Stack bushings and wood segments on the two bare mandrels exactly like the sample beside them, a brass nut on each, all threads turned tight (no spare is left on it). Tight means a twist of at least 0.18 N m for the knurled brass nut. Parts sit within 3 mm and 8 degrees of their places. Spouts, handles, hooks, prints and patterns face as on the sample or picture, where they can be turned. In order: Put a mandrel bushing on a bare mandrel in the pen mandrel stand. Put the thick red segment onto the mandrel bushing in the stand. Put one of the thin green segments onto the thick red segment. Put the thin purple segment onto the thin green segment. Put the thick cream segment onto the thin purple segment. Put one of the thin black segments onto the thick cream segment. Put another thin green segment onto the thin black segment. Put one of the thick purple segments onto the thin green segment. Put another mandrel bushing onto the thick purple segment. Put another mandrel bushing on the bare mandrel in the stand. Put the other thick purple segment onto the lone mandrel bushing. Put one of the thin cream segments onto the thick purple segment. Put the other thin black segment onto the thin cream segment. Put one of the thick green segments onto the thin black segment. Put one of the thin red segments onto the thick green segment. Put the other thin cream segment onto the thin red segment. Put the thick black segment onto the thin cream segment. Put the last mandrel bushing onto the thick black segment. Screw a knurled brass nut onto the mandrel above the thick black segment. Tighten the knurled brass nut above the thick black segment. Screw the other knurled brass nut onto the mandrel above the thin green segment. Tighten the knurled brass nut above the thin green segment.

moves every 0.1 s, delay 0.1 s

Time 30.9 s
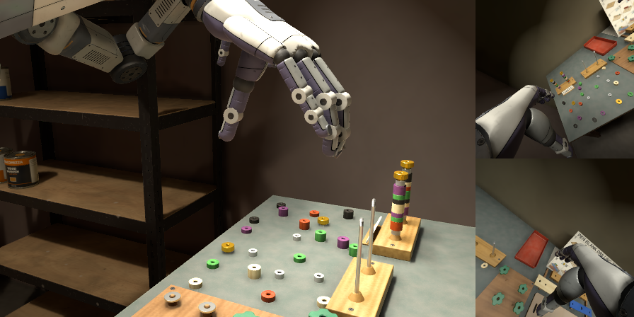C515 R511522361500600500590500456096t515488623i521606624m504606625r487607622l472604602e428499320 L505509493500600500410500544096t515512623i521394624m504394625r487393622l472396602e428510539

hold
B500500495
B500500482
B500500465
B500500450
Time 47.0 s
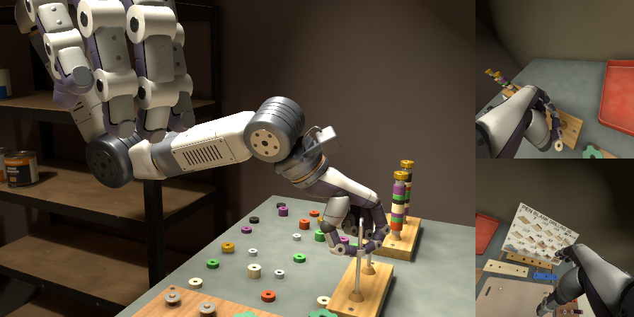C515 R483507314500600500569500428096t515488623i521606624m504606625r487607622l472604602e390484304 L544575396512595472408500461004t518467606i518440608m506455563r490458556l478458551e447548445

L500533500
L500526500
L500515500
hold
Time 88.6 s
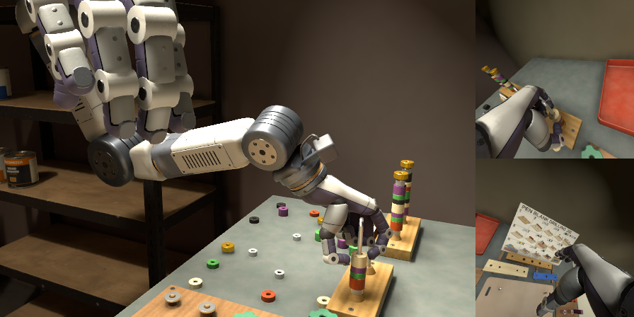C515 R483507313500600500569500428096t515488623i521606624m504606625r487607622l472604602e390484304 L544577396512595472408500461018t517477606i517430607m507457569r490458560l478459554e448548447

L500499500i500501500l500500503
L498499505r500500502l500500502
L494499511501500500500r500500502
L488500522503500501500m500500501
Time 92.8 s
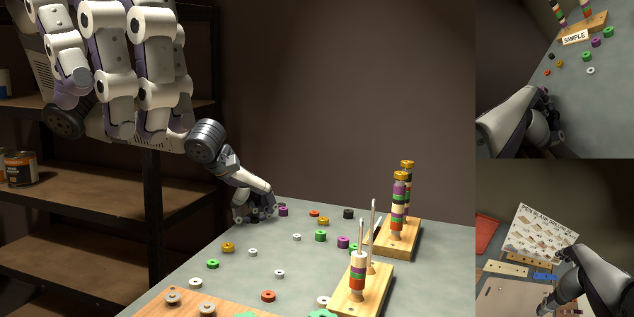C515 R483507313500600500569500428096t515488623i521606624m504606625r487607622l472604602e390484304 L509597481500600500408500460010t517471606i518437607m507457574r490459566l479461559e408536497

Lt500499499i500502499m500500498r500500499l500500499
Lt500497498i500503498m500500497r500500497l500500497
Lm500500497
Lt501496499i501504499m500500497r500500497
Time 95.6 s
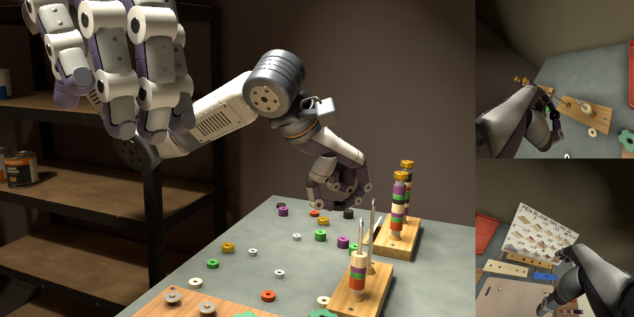C515 R483507313500600500569500428096t515488623i521606624m504606625r487607622l472604602e391484304 L539561407499600500408499461008t518470606i518437608m507455563r490458556l478458551e458543453

L512491469
L507496482
L503498492500500500500
hold
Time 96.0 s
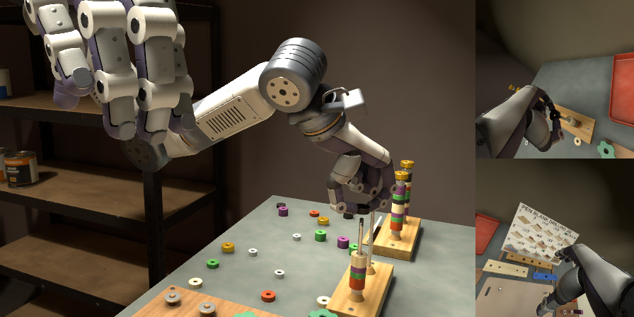C515 R483507313500600500569500428096t515488623i521606624m504606625r487607622l472604602e391484304 L544558396500600500408500461008t518470606i518437608m507455563r490458556l478458551e464539442

hold
hold
L500503501
L500505501
L500506501
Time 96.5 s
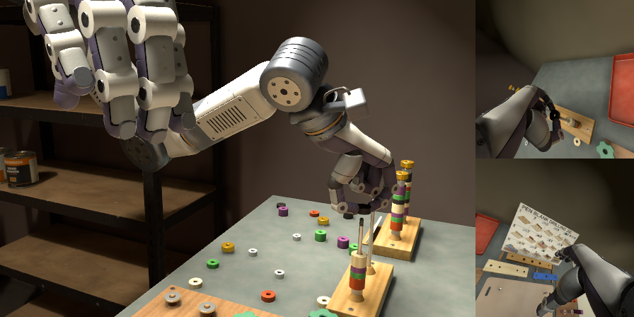C515 R483507313500600500569500428096t515488623i521606624m504606625r487607622l472604602e391484304 L544558396500600500408500461008t518470606i518437608m507455563r490458556l478458551e465539441

L500505500
L500505500
L500505500
L500508500
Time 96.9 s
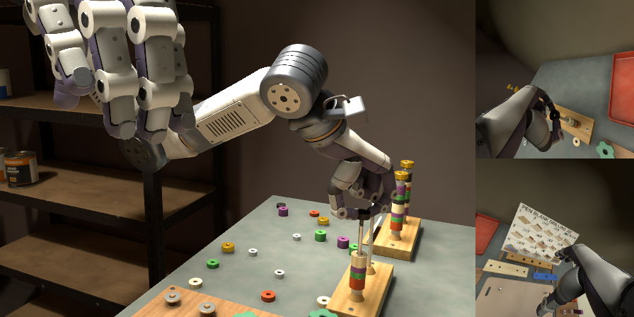C515 R483507313500600500569500428096t515488623i521606624m504606625r487607622l472604602e390484304 L544560396500600500408500461008t518470606i518437608m507455563r490458556l478458551e464540441

L500513500499500500500
L500521500495500498500
L500526500491500496500e485509513
L500525501490500495500
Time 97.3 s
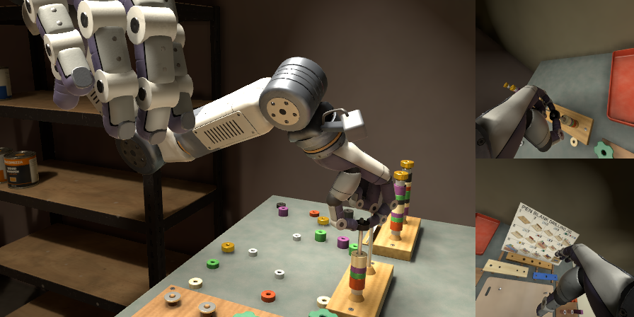C515 R483507313500600500569500428096t515488623i521606624m504606625r487607622l472604602e390484304 L544565396501600497408500461008t518470606i518437608m507455563r490458556l478458551e462541442

L500520501491500496500
L500512501494500498500
L500505500
hold
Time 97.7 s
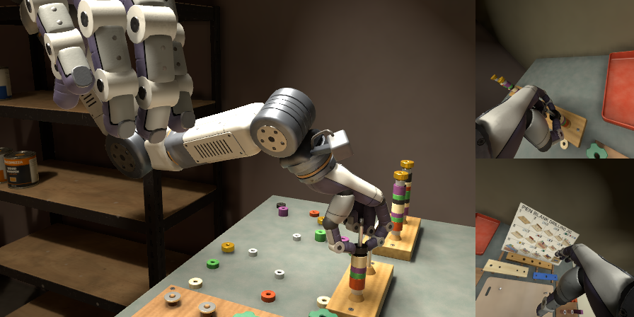C515 R483507314500600500569500428096t515488623i521606624m504606625r487607622l472604602e390484304 L544573396506599486408500461008t518470606i518437608m507455563r490458556l478458551e456544447

hold
Lr500499500
Lt500499499i500503499
Lt500501500i500499500r500501500
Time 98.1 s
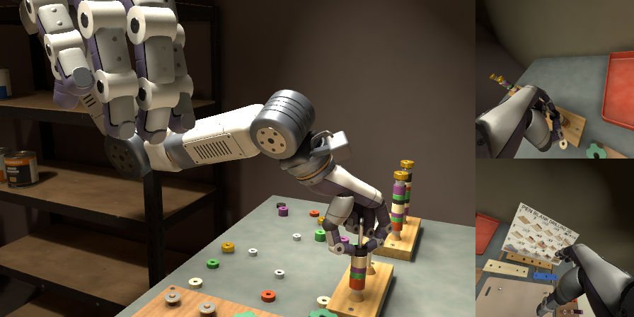C515 R483507313500600500569500428096t515488623i521606624m504606625r487607622l472604602e390484304 L544573396506599485408499461008t518470606i518437608m507455563r490458556l478458551e456544447

Lt500503500i500498500r500501500
L500501500t500505500i500496500
Lt499507501i499494499m500501503r500501502l500501501
Lt499504500i499495500m500501507r500501504l501503503
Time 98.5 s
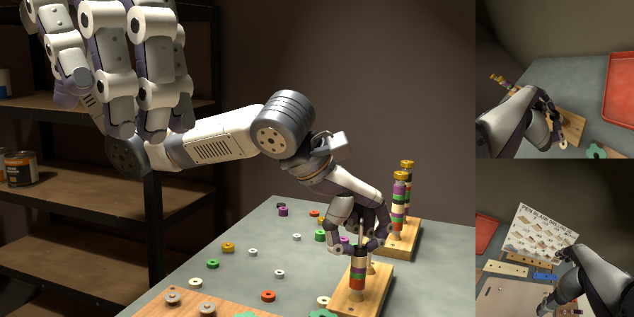C515 R483507313500600500569500428096t515488623i521606624m504606625r487607622l472604602e390484304 L544573396506599485408500461012t518472606i518435608m507455563r490458556l478458551e456544447

Lm500501509l501502505
Lr500500506l500500504
Lt500499500m499500505l500500503
L500499501r500500504
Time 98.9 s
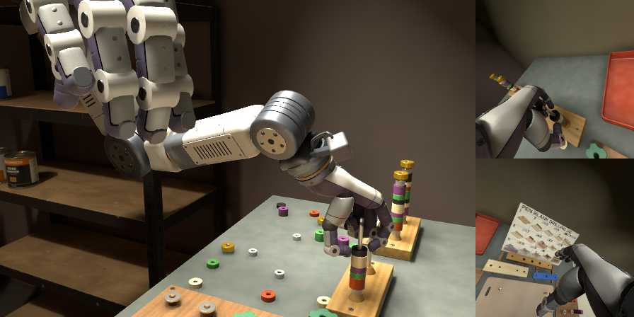C515 R483507313500600500569500428096t515488623i521606624m504606625r487607622l472604602e390484304 L544574396506599485408500461018t517477606i517430608m507457571r490460561l479461556e456544447

L496499506501500500500l500500502
L491499512r500500502
L480502521503500501500l500500502
L467505528505500502500l501500501
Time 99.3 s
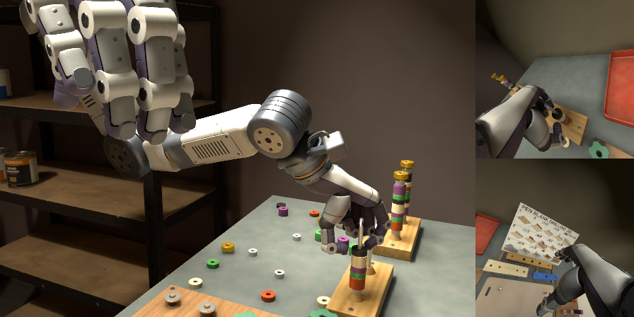C515 R483507313500600500569500428096t515488623i521606624m504606625r487607622l472604602e390484304 L542573398506599486408500461017t517476607i517430608m506457574r490460565l478461558e455545449

L457509531507500503500
L452511531507501503500e468507534
L450514530506501503500e465505535
L449515529505501502500e462503535
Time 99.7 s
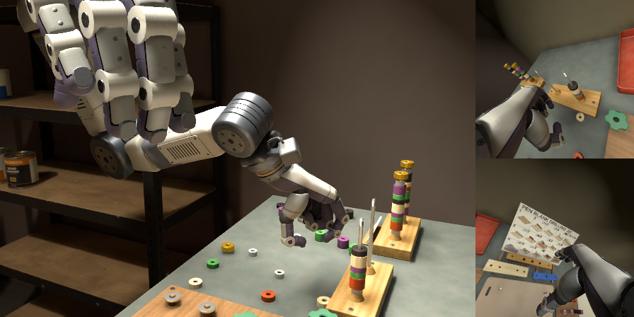C515 R483507314500600500569500428096t515488623i521606624m504606625r487607622l472604602e390484304 L527576410503600494408500462017t517476607i517430608m506457574r490460566l479461559e444548460

L448516528503501502500e458501534
L449516527502501502500e456497533
L449517527e454494532
L450518526501500501500e453490531
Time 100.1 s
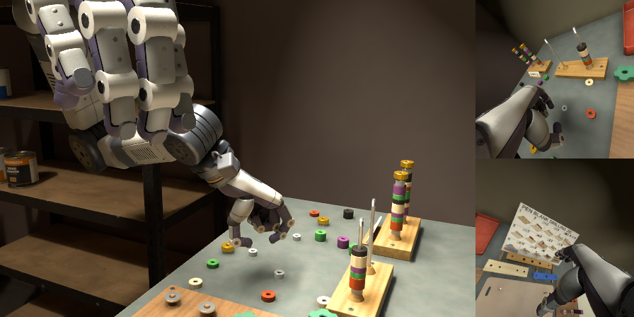C515 R483507313500600500569500428096t515488623i521606624m504606625r487607622l472604602e390484304 L507582421500600499407500463017t517476607i517430608m506457574r490460566l479461559e428549474

L459518521
L471517515
L484512508
L494506503
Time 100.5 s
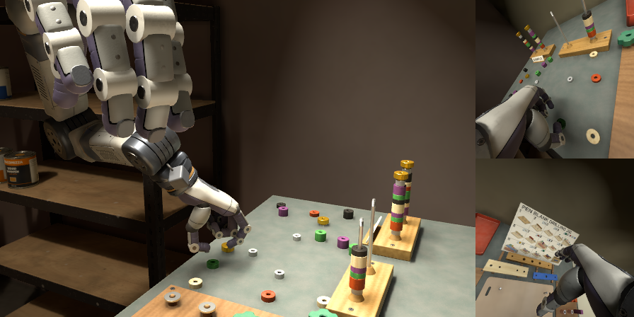C515 R483507314500600500569500428096t515488623i521606624m504606625r487607622l472604602e390484304 L490589430500600499407500463017t517476607i517430608m506457574r490460566l479461559e412545484

hold
hold
hold
L500505500
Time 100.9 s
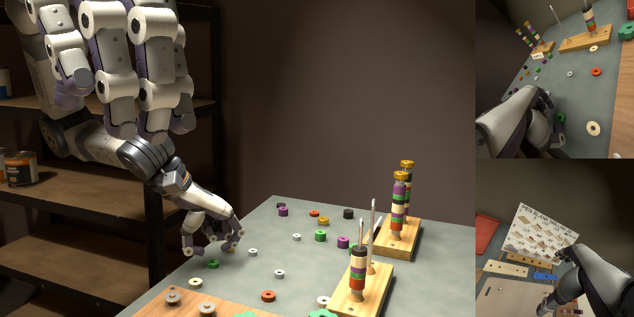C515 R483507313500600500569500428096t515488623i521606624m504606625r487607622l472604602e390484304 L489590431500600500407500463017t517476607i517430608m506457574r490460566l479461559e410544485

L500511500
L500515500
L501513500
L500510500
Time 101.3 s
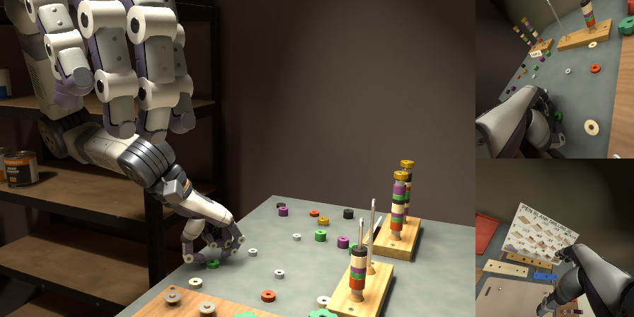C515 R483507313500600500569500428096t515488623i521606624m504606625r487607622l472604602e390484304 L489595431499600500407499463017t517476607i517430608m506457574r490460566l479461559e410545484

L500507500
hold
L500502500
hold
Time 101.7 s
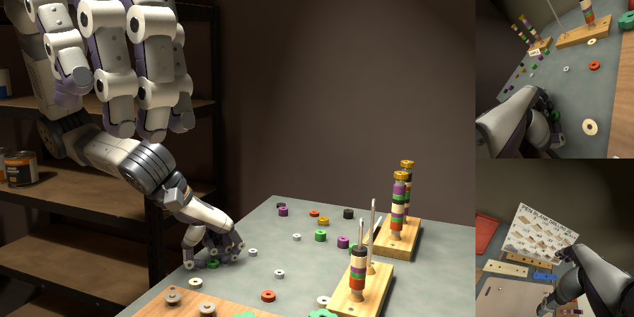C515 R483507313500600500569500428096t515488623i521606624m504606625r487607622l472604602e390484304 L489597431500600500407500463017t517476607i517431607m506457574r490460566l479461559e409545484

Lt501495500i501505500
hold
hold
Li500505501
hold
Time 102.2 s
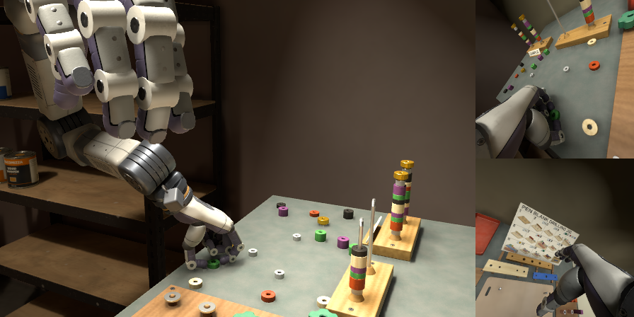C515 R483507313500600500569500428096t515488623i521606624m504606625r487607622l472604602e390484304 L489597431500600500407500463011t518471607i518435607m506457574r490460566l479461559e409545484

Lt500498500i500505501
Lt499501499i500501499
Lt500498498i501503498m500500498r500500498l500500499
Lt500497498i501503498m501500497r500500497l500500497
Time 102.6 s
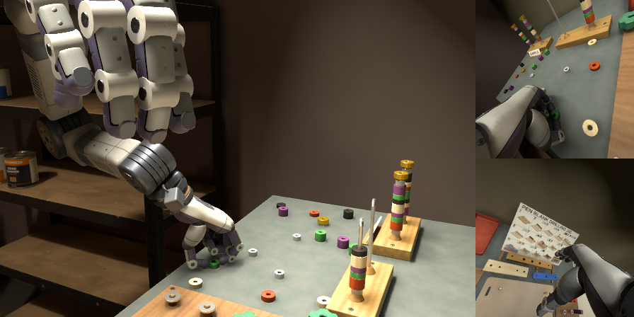C515 R483507314500600500569500428096t515488623i521606624m504606625r487607622l472604602e390484304 L489597431500600500407500463010t517472607i518437608m506457574r490460566l479461559e410545484

Lt501495499i501504499
Li500505499m500500497r500500497
Lm500500497r500500497l501499498
Lm500500497l501499498
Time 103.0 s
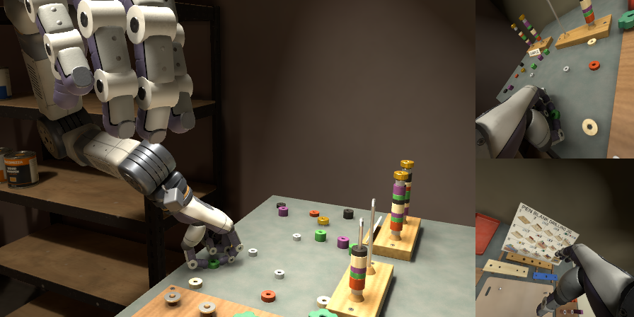C515 R483507313500600500569500428096t515488623i521606624m504606625r487607622l472604602e390484304 L489597431500600500407500463008t518470606i518438607m506457570r490460562l479460556e409545484

Lt500496498m500500497r500500497l501499498
Lm500500497l500500498
L500500500m500500497r500499497l500500498
L500497500
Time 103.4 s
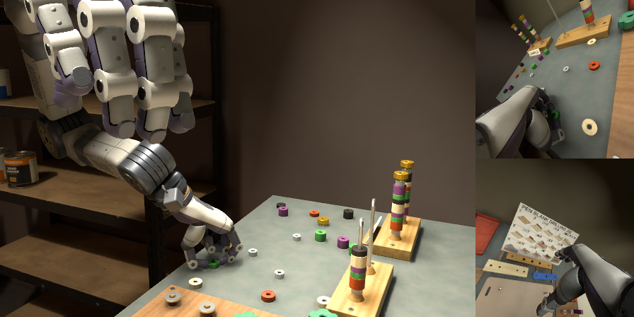C515 R483507313500600500569500428096t515488623i521606624m504606625r487607622l472604602e390484304 L489597431500600500407500463008t518470606i518437607m506457566r490460559l479459553e409545484

L501492499m500499498r500499498l500499498
L506483496e509501500
L512475493e517503497
L521468486i501506498m500499499r499499499
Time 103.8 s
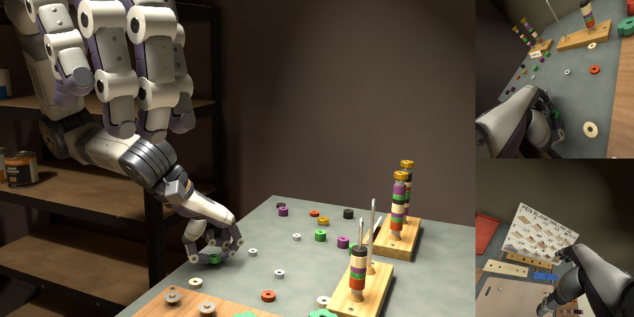C515 R483507313500600500569500428096t515488623i521606624m504606625r487607622l472604602e390484304 L490593430500600499407500463008t518469606i518437608m506456564r490459557l478459551e411545484

L529465480
L536465477
L539467476
L541470474501499500500
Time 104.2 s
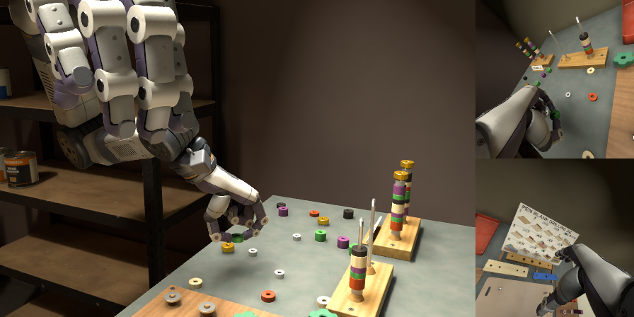C515 R483507313500600500569500428096t515488623i521606624m504606625r487607622l472604602e391484304 L502579422500600500407500463008t518470606i518437608m506455563r490458556l478458551e423548477

L541472474e547500467
L542474474e547496468
L544476474e545492467
L544478473e542490465
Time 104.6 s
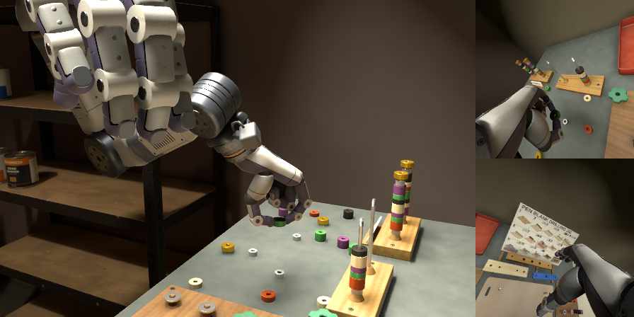C515 R483507313500600500569500428096t515488623i521606624m504606625r487607622l472604602e391484304 L518568412500600500407500462008t518470606i518437608m506455563r490458556l478458551e441549463

L545478472499499499500e540487465
L544480473
L541483475
L532488481500500500500
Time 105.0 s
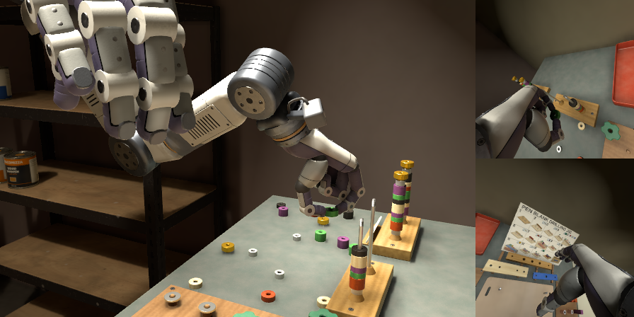C515 R483507313500600500569500428096t515488623i521606624m504606625r487607622l472604602e391484304 L536560401500600500408500461008t518470606i518437608m506455563r490458556l478458551e457544449

L523493487
L512497494
L504499498
hold
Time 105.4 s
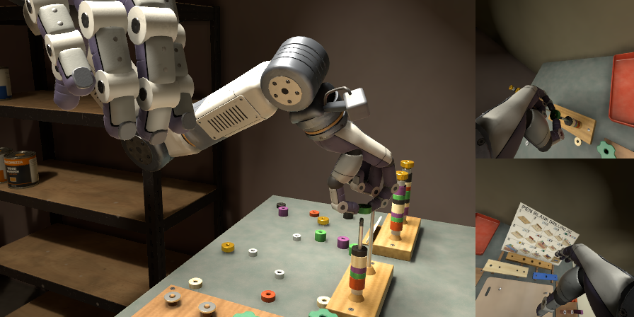C515 R483507313500600500569500428096t515488623i521606624m504606625r487607622l472604602e391484304 L544558396500600500408500461008t518470606i518437608m506455563r490458556l478458551e465539441

hold
L500503500
L500505500t499497499i501506497r500499499
L500506500
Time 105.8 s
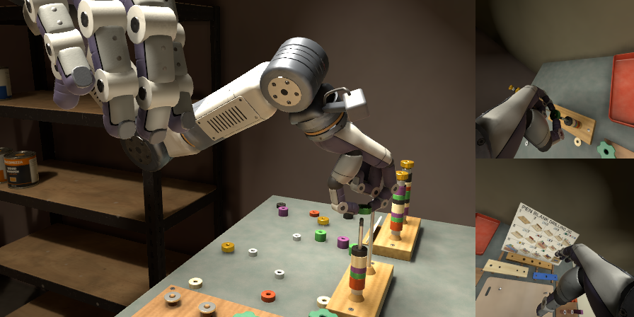C515 R483507313500600500569500428096t515488623i521606624m504606625r487607622l472604602e391484304 L544558396500600500408500461008t518470606i518437608m506455563r490458556l478458551e465539441

L500505500
L500504500
L499505500
L500508500
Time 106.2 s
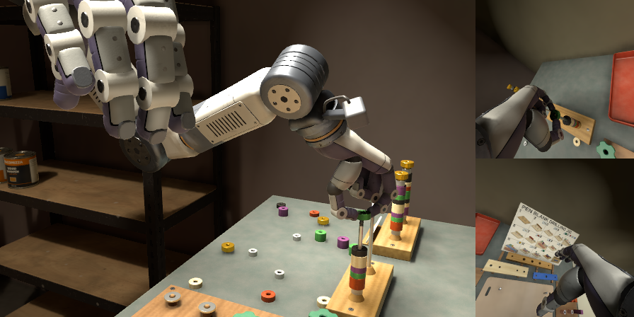C515 R483507313500600500569500428096t515488623i521606624m504606625r487607622l472604602e391484304 L544560396500600500408500461008t517470607i518438608m506455563r490457556l478458551e464540442

L500512500499500500500
L500517500495500498500
L499521501491500496500
L499521501491500496500
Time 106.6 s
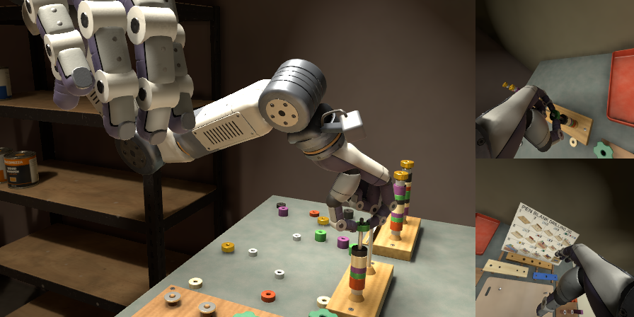C515 R483507313500600500569500428096t515488623i521606624m504606625r487607622l472604602e390484304 L544566396501600496408500461008t517470607i518438608m506455563r490457556l478458551e462541443

L500517501492499496500
L500509500
L500503500498500499500
hold
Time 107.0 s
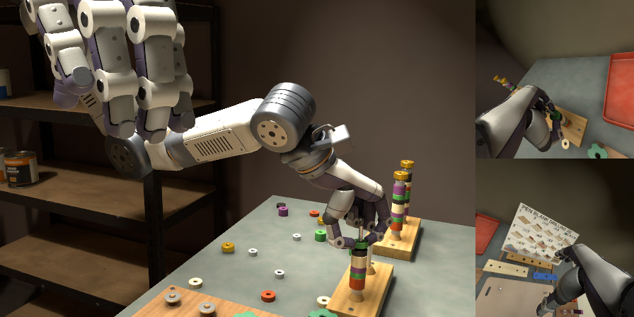C515 R483507313500600500569500428096t515488623i521606624m504606625r487607622l472604602e391484304 L544571396506599487408500461008t517470607i518438608m506455563r490457556l478458551e457544446

hold
Lt500498499i501504498
L500501500t500499500i500502500
Lt500501500i500499500
Lt500504501i500497500
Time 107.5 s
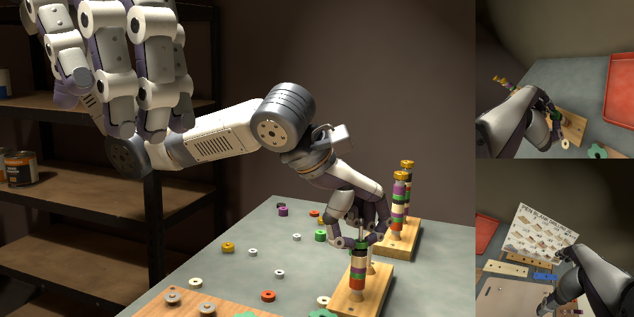C515 R483507313500600500569500428096t515488623i521606624m504606625r487607622l472604602e390484304 L544571396505599487408500461009t517470607i518437608m506455563r490457556l478458551e457544446

Lt499505500i499495499
Lt499507501i499493499m500501505r500502504l500500503
Lt499503499i499495500m500500506r500501504l500501503
Lt500501499i500498500m500500506r500502507l501502506
